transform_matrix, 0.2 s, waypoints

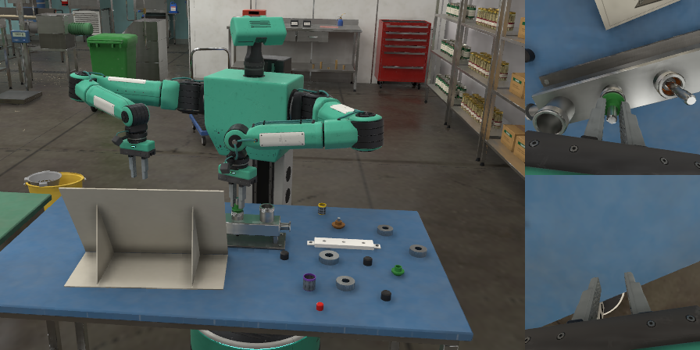R 422 -272 971, 0 1 -100, 0 -100 -1, 33. L 508 129 964, 0 0 -100, -17 -99 0, 19. Base. Camera 1953 747 1634, -88 -33 -34, -36 93 2
right matrix: 1.000 0.000 0.002 0.422 0.000 -1.000 0.007 -0.272 0.002 -0.007 -1.000 0.971; gripper: 0.033
left matrix: 0.985 -0.171 0.002 0.508 -0.171 -0.985 0.004 0.129 0.002 -0.004 -1.000 0.964; gripper: 0.019
base: 0.000 0.000 0.000

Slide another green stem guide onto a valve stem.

right matrix: 1.000 0.000 0.002 0.422 0.000 -1.000 0.006 -0.272 0.002 -0.006 -1.000 0.971
left matrix: 0.985 -0.170 0.004 0.508 -0.170 -0.985 0.003 0.129 0.003 -0.003 -1.000 0.959; gripper: 0.007
